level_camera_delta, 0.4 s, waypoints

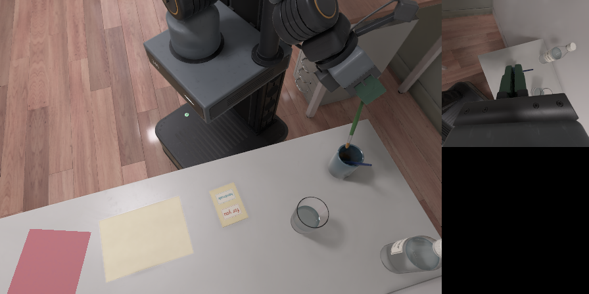R 246 409 311, 71 65 -27, 2 -41 -91, 4. Camera 656, -4 89 45, 100 4 0

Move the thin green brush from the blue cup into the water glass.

R431506384506517496497
